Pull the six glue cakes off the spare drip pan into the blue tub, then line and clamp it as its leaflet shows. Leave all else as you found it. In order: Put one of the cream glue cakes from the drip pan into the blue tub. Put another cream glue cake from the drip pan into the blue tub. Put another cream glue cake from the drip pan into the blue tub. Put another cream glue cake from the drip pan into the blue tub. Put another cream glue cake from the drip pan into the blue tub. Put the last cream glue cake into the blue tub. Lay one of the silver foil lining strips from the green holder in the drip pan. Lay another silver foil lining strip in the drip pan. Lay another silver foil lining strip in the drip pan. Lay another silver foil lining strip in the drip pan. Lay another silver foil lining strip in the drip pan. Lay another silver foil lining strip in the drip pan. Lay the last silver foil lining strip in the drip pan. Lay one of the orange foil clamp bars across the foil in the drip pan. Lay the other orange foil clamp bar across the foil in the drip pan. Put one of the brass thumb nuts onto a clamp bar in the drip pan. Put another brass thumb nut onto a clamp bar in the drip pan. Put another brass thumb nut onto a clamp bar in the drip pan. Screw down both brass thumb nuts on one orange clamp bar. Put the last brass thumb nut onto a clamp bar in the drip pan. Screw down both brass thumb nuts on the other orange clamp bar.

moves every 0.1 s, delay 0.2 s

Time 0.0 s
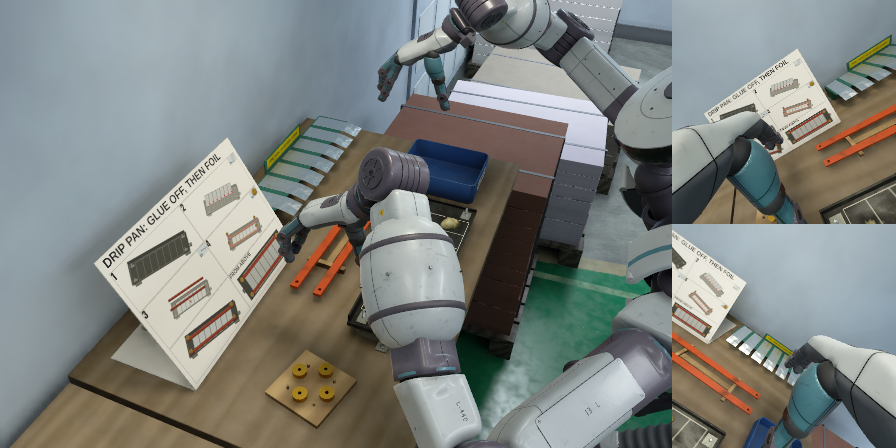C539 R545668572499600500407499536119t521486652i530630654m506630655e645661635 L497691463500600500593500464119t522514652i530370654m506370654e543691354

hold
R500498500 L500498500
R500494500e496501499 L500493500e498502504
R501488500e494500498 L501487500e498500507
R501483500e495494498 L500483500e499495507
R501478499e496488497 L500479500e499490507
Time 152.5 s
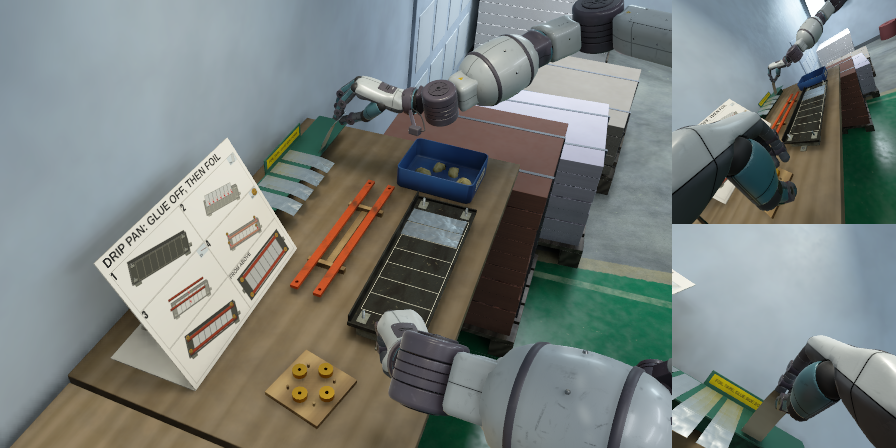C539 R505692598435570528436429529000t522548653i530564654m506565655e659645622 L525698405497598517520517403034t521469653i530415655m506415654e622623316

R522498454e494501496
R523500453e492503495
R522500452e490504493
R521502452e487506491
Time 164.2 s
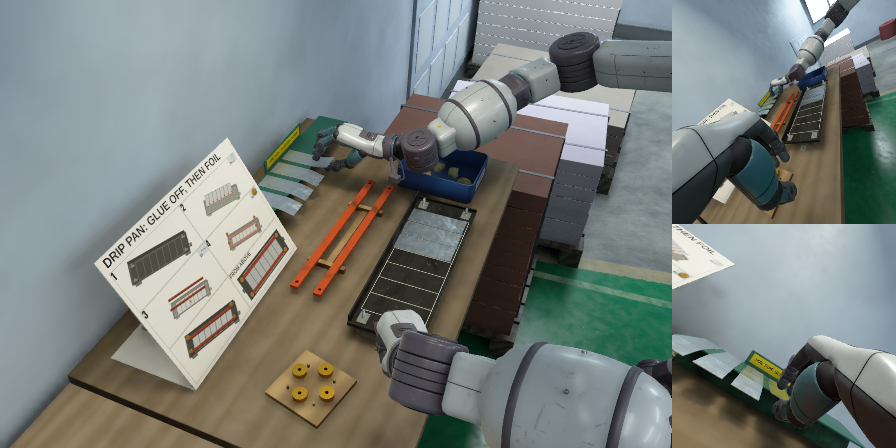C539 R493719588435571528436429529017t522540654i530577655m506576655e646665609 L524698405497598517520517403034t521469653i530415655m506415654e622623316

R503495499t500505500i500495500m500494500
R503495500t500505500i500495500m500494500
R502497500t499505500i500495500m500494500
Rt499505500i500494500m500495500
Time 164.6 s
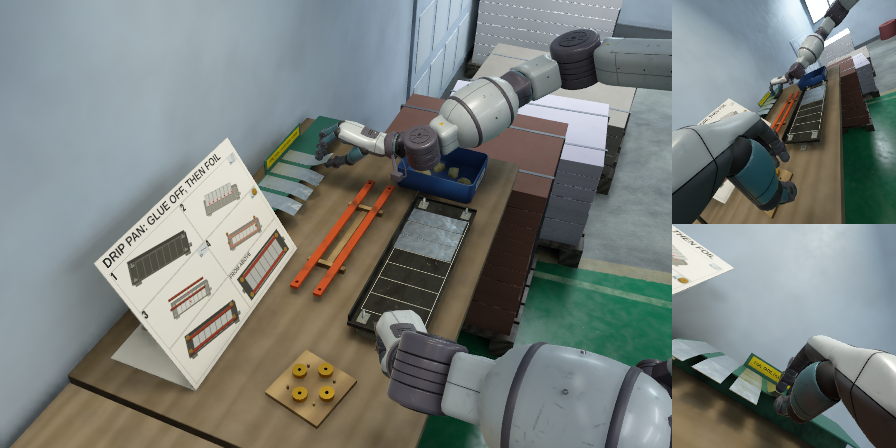C539 R495716587435571528435429529005t522545654i530571655m506570655e647663610 L524698405497598517520517403034t521469653i530415655m506415654e622623316

Rt500503499i500498499m500499499
Rt500507497i500497498m500498498
Rt501512495i499495497m500496497
Ri499494498
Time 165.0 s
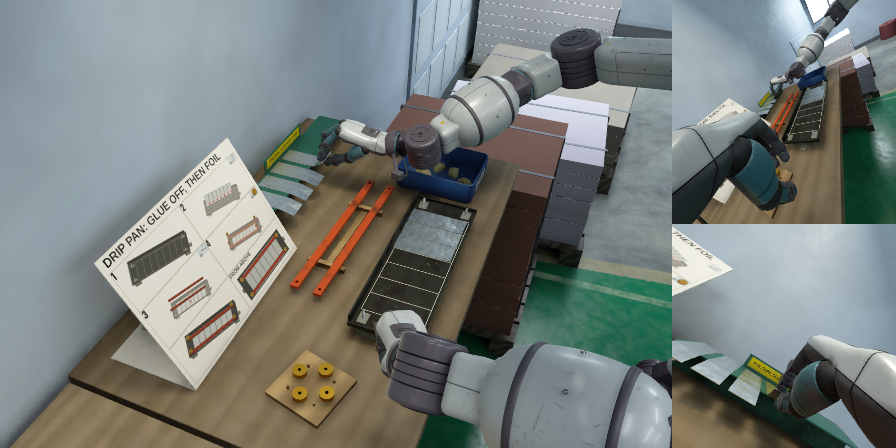C539 R495716587435571528435429529000t521548654i530567655m506567655e647663610 L524698405497598517520517403034t521469653i530415655m506415654e622623316

Rm500495498
Ri500494498
R500496500
R502477499e502487506
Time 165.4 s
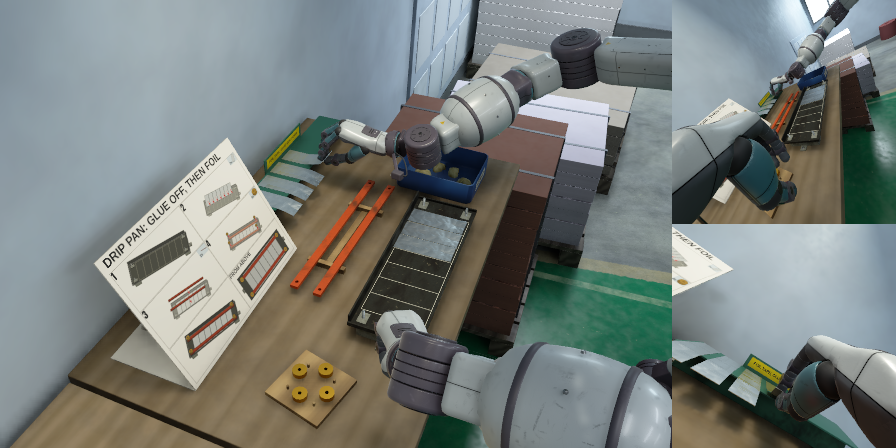C539 R495716587435571528435429529000t521549653i529566654m506567655e647663610 L524698405497598517520517403034t521469653i530415655m506415654e622623316

R505456498e504475511
R509447494e506471512
R510451491e505474510
R512463482e502482506
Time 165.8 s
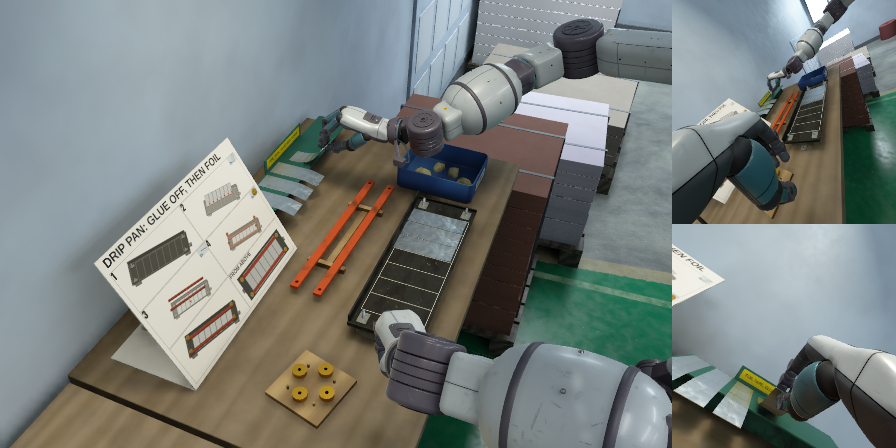C539 R496703586435570528436429529000t521550653i530567654m506566654e648658613 L524698406497598517520517403034t521469653i530415655m506415654e621623316

R515476472e500489503
R519488461e497496499
R522495454e494501495
R525500449e491505492
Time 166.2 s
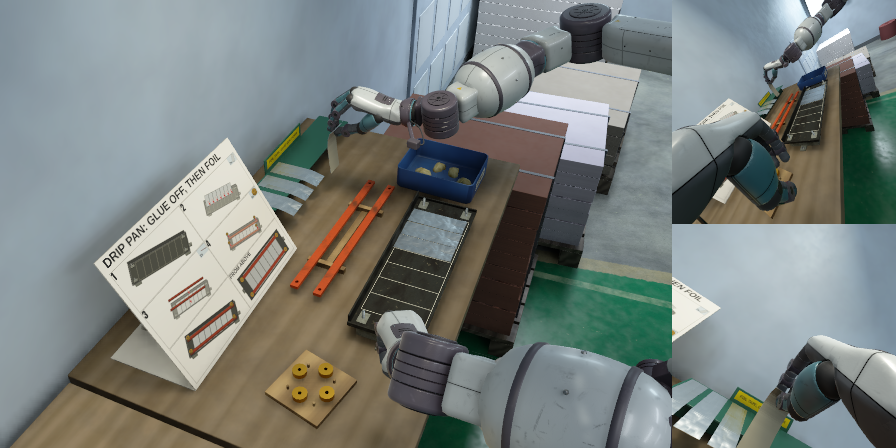C539 R502689577435571528436429529000t521550653i530567654m506566654e650650616 L524698405497598517520517403034t521469653i530415655m506415654e622623316

R525501449e488506490
R525502449e486507488
R524501449e484507486
R524500449e482508483
